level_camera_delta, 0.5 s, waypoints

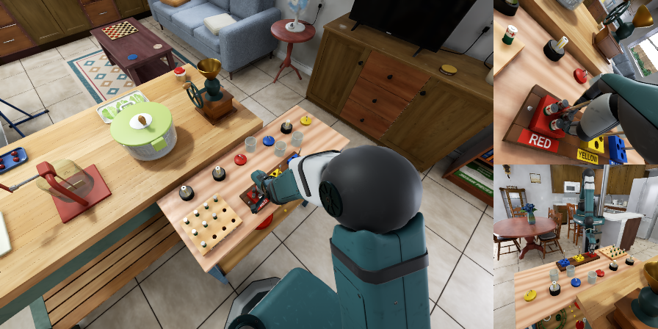R 54 740 368, 11 99 7, -44 -2 90, 8, tips 15 29 124, 16 60 126, 7 45 62. Base. Head 50 57. Camera 805, 0 84 54, 100 0 0

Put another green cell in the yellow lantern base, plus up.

R499423499500500500501t500501500i499504500m500499508 B500500500
